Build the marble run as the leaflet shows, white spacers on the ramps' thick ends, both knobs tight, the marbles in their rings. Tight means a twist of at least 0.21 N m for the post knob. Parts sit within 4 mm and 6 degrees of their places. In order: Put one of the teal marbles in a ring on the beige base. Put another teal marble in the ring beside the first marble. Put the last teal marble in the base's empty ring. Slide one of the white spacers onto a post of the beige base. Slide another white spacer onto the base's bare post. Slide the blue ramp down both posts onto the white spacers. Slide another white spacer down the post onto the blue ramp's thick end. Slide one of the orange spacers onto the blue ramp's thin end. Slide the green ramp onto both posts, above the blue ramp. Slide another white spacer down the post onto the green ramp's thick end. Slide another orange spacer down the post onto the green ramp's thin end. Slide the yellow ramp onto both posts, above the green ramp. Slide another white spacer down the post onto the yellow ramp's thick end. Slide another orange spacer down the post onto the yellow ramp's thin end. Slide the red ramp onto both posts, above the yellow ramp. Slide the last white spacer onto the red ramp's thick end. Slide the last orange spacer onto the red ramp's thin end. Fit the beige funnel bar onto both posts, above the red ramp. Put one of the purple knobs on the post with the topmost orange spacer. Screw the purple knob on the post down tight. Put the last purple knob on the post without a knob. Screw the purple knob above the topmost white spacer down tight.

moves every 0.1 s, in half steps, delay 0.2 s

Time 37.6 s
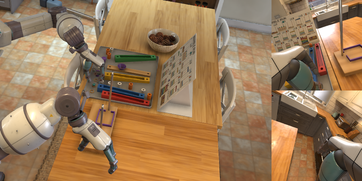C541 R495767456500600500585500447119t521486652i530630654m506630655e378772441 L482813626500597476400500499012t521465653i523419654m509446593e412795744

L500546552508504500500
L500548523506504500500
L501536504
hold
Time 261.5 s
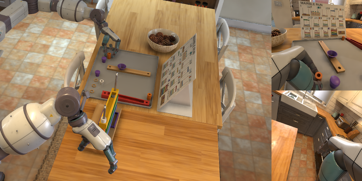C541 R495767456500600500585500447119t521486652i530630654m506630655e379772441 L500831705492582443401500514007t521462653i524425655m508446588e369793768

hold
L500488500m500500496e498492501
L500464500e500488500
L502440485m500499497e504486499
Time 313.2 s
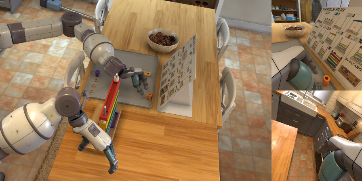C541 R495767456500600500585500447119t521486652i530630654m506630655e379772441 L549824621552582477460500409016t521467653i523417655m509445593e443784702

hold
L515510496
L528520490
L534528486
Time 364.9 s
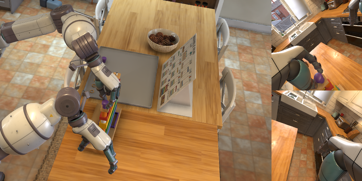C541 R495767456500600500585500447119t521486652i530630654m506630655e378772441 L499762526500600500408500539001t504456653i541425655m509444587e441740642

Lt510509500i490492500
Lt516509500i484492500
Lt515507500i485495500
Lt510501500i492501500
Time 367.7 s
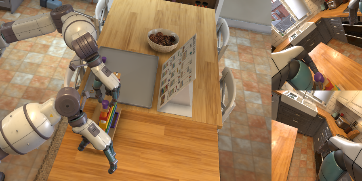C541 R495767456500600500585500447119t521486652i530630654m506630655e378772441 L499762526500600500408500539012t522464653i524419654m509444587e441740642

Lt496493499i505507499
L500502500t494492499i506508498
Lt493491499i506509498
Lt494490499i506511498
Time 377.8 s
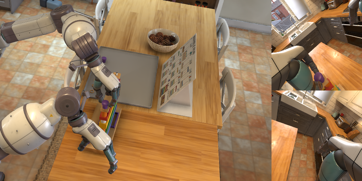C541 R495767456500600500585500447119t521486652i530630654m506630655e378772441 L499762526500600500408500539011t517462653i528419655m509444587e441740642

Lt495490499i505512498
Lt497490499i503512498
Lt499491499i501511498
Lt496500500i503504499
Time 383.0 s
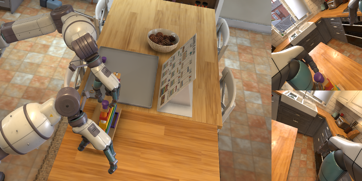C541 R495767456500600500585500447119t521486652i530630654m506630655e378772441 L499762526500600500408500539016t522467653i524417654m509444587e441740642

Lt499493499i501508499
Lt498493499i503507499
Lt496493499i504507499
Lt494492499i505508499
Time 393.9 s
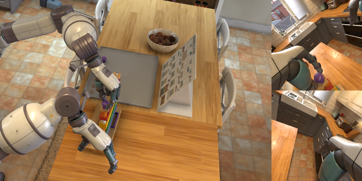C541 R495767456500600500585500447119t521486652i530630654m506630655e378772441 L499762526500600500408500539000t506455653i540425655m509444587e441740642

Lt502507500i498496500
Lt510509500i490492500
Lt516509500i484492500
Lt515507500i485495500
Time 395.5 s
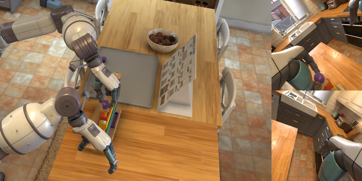C541 R495767456500600500585500447119t521486652i530630654m506630655e378772441 L499762526500600500408500539010t516462653i529419655m509444587e441740642

Lt498500500i502502500
Lt497503500i502499500
Lt497504500i503498500
Lt499504500i500498499
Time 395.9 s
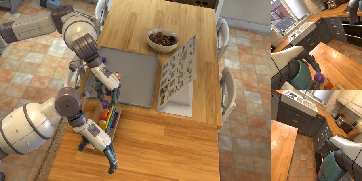C541 R495767456500600500585500447119t521486652i530630654m506630655e378772441 L499762526500600500408500539010t513462653i534419655m509444587e441740642

Lt504504499i496497499
Lt508504500i491497500
Lt510503500i491498500
Lt507500500i494501500
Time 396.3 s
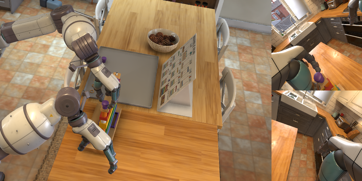C541 R495767456500600500585500447119t521486652i530630654m506630655e378772441 L499762526500600500408500539016t515467653i530416654m509444587e441740642

Lt504496499i498505499
Lt501492499i499508499
Lt501491499i500508499
Lt499493499
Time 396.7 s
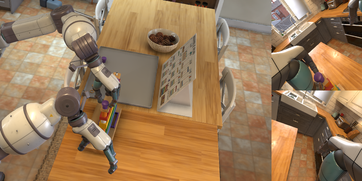C541 R495767456500600500585500447119t521486652i530630654m506630655e378772441 L499762526500600500408500539013t522465653i524419654m509444587e441740642

Li501507499
Lt499494499i502507499
Lt499494499
Lt498494499
Li502507498
hold
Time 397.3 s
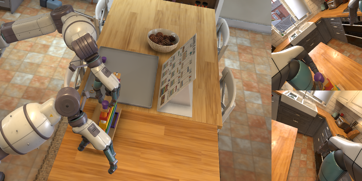C541 R495767456500600500585500447119t521486652i530630654m506630655e378772441 L499762526500600500408500539012t521464653i525419655m509444587e441740642

Lt498494499i502507498
hold
Lt499501500i501499500
Lt499505500i501496500
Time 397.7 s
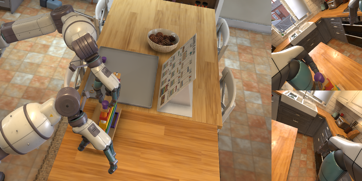C541 R495767456500600500585500447119t521486652i530630654m506630655e378772441 L499762526500600500408500539011t519463653i526419655m509444587e441740642

hold
Lt501503500i500498500
Lt503501500i498499500
Lt504501500i497499500
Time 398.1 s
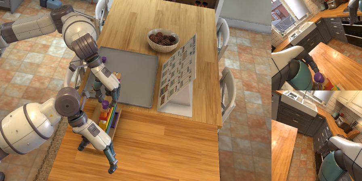C541 R495767456500600500585500447119t521486652i530630654m506630655e378772441 L499762526500600500408500539017t518468653i527416655m509444587e441740642

Lt503499500i497500500
Lt502497499i499503499
Lt501493499i500507499
Lt500491499i500509499
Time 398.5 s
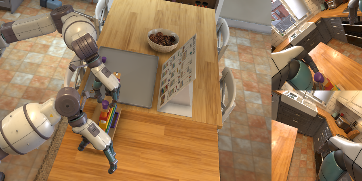C541 R495767456500600500585500447119t521486652i530630654m506630655e378772441 L499762526500600500408500539018t522468653i524415655m509444587e441740642

Lt499493499i501508499
Li501507499
Lt499494499
hold
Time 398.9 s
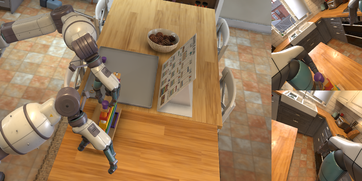C541 R495767456500600500585500447119t521486652i530630654m506630655e378772441 L499762526500600500408500539012t521464653i525419655m509444587e441740642

hold
Lt499494499
Li502507499
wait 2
Lt500495499i500506498
Lt500499499i501501499
Lt499504499i500497499
Li501496500
Lt500503500i500497500
Li499499500
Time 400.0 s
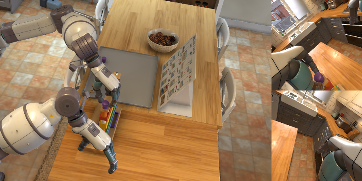C541 R495767456500600500585500447119t521486652i530630654m506630655e378772441 L499763526500600500408500539016t521467653i525416654m509444587e441740642

Lt501501501
Lt502501500
Lt500500499m500500501
Lt500501500i498500500m500501505
Lm500501505
Li499500501m500501504
Lt500504501i500496501m499499504
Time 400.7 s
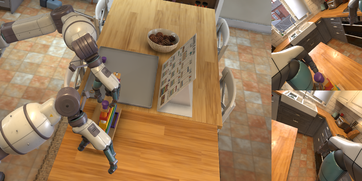C541 R495767456500600500585500447119t521486652i530630654m506630655e378772441 L499762526500600500408500539019t521469653i523415654m509445590e441740642

Lt500518503i500480503m498494528
Lt500528502i504470502m497466553
Lt500536498i509466498m500438553
Lt500526496i507482497m502440530
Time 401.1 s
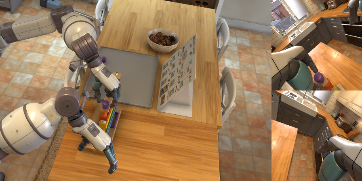C541 R495767456500600500585500447119t521486652i530630654m506630655e378772441 L499762526500600500408500539039t521481656i523400657m507444612e441740642

Lt500516497i507487497m502464508
Lm502482500
Lm501490499
Lt500494501i500503500m500501499
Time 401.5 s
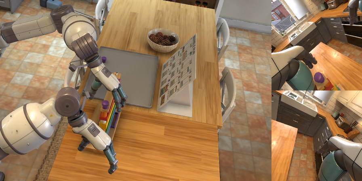C541 R495767456500600500585500447119t521486652i530630654m506630655e378772441 L499762526500600500408500539117t521512652i533372654m509378655e441740642

Lt500490502i500507501m500508500
Lt500488501i500508500m500512500
Lt500489500i500506498m500511500
Lt500490500i500504498m500511500
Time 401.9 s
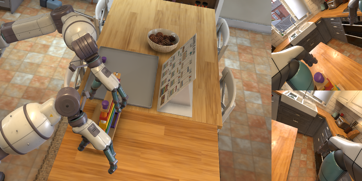C541 R495767456500600500585500447119t521486652i530630654m506630655e378772441 L499762526500600500408500539106t521506653i533380656m509378654e441740642

Lt500490500i500505499m500510500
Lt500490500i500507500m500511500
Lt500489500i500510500m500511500
Lt500490500i500510500m500511500
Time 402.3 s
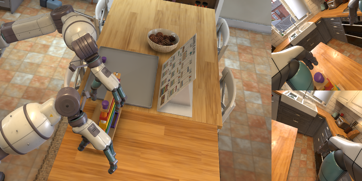C541 R495767456500600500585500447119t521486652i530630654m506630655e378772441 L499762526500600500408500539082t521492653i533386654m509392654e441740642

Lt500491500i500511500m500510500
Lt500492500i500511500m500510500
Lt500492500i500511500m500506500
Lt500491500i500510500m500505500
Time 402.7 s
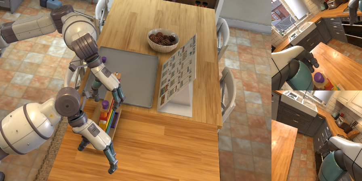C541 R495767456500600500585500447119t521486652i530630654m506630655e378772441 L499762526500600500408500539056t521480653i533400655m509406654e441740642

Lt500502500i500506500m500501500
Lt500498500i500501500m500504500
Lt500499500i500501500m500501500
Lt500495500i500504500m500502500
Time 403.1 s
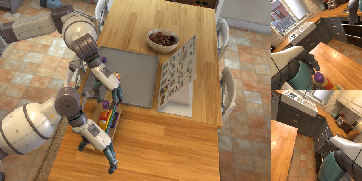C541 R495767456500600500585500447119t521486652i530630654m506630655e378772441 L499762526500600500408500539043t521475654i533411655m509412654e441740642

Lt500496499i500502500m500502500
Lt500499500m500501500
Lt500499500i501500500
Lt500495499i500503499m500502499
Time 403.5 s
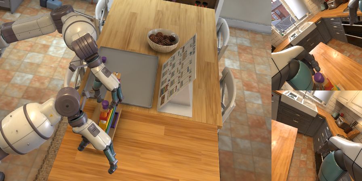C541 R495767456500600500585500447119t521486652i530630654m506630655e378772441 L499762526500600500408500539036t521470653i534413655m509415654e441740642

Lt500499500i500501500m500499500
Li500501500m500499500
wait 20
L502500499
L503500497
hold
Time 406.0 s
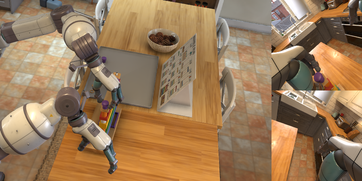C541 R495767456500600500585500447119t521486652i530630654m506630655e378772441 L499762526500600500408500539034t521469653i534415654m509414654e441740642

L501500498
hold
hold
Lt500499500m500501500
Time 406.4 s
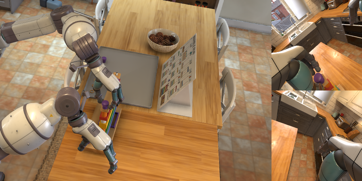C541 R495767456500600500585500447119t521486652i530630654m506630655e378772441 L499762525500600500408500539034t521469653i534415654m509415654e441740642

Lt500495500i500504500m500504500
hold
Lt500501500i500504500m500504500
Lt500501499i500504500m500504500
Li500504500m500504500
Li500504500m500504500
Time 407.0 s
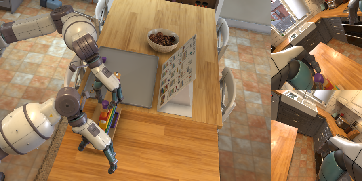C541 R495767456500600500585500447119t521486652i530630654m506630655e378772441 L499762525500600500408500539028t521468653i534419654m509419654e441740642

Lt500501500i500504500m500504500
Li500499500m500504500
Lm500504500
Lm500505500
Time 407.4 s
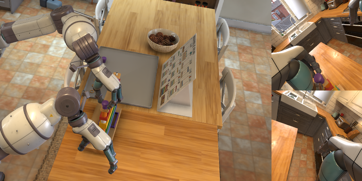C541 R495767456500600500585500447119t521486652i530630654m506630655e378772441 L499762525500600500408500539025t521469653i534423655m509424654e441740642

Lm500505500
Lt501490498i499505499m500504498
Lt502478495i498511497m499508495
Lt502475493i498512496m499510494
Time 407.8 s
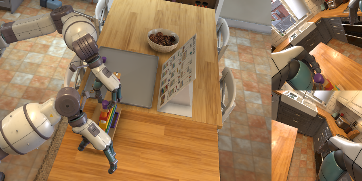C541 R495767456500600500585500447119t521486652i530630654m506630655e378772441 L499762525500600500408500539024t521469653i534421655m509428655e441740642

Lt502479494i499510497m499507496
hold
Lt502479494i498511496m500507497
Lt503476493i498513496m500508497
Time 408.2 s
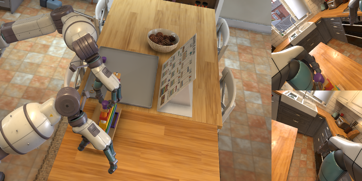C541 R495767456500600500585500447119t521486652i530630654m506630655e378772441 L499763525500600500408500539018t521465652i534423654m508430653e441740642

Lt503473491i498515495m500509496
Lt503471490m499510495
Lt503469489i497518494m499512495
L499498498500512500500
L501498498500526500500
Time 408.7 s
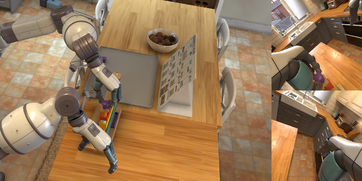C541 R495767456500600500585500447119t521486652i530630654m506630655e378772441 L499762526500600500408500539017t521464652i534423654m508431653e441740642

L499500498500536500500
L499500498500536500500
L499500498499536502500t503471490i497517494m500509495e510520512
L499500498499536502500t502478494i497514496m500506498
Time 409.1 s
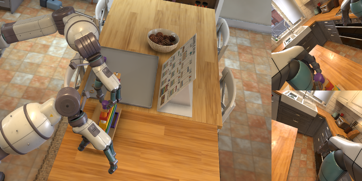C541 R495767456500600500585500447119t521486652i530630654m506630655e378772441 L499762525501600500416500555016t521464652i534423655m508432653e443745644

L498500499500536500500
L498500499500536500500
L498500499501536502500t502475492i497516494m499508496
L498502499501536502500t502472490i497518493m499510495
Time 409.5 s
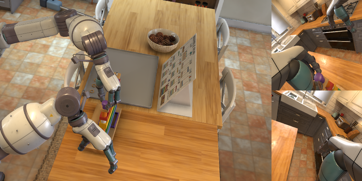C541 R495767456500600500585500447119t521486652i530630654m506630655e378772441 L499762525501600500433501574017t522464653i534422655m509431654e445749646

L496502499501536502500t502470489i497520493m499511495
L496500501500534500500
L498500501500524500500
Lm500510495
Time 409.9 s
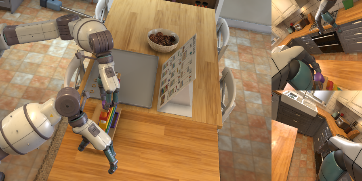C541 R495767456500600500585500447119t521486652i530630654m506630655e378772441 L499762525500600500454500589016t522464653i534422655m508432653e447754644

hold
hold
L496500501501512502500e499500496
L498502501502526501500
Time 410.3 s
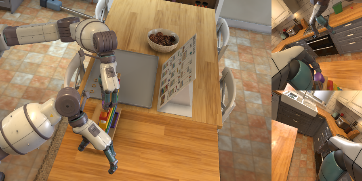C541 R495767456500600500585500447119t521486652i530630654m506630655e378772441 L499762525501600499461501592016t522463653i534422655m508432653e447755643

L498502501502532499500
L498502501502534499500
L497502503501534502500
L499502502501534502500e496496472
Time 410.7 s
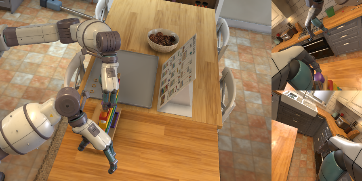C541 R495767456500600500585500447119t521486652i530630654m506630655e378772441 L499762525501600500477501597016t522463653i534422655m508432653e447757640

L499502502502532501500e490482478
L497502503502532499500e491476476
L497502503502534501500t501471489i497521492m500509496e487482468
L499502504502532501500e486482465
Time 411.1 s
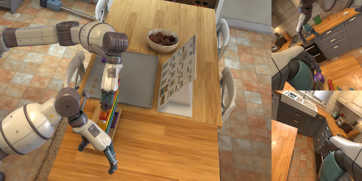C541 R495767456500600500585500447119t521486652i530630654m506630655e378772441 L499762525500600499500501600016t522463653i534422655m508432653e446755635

L501502504502520501500
hold
hold
L502502506502510499500e494488487
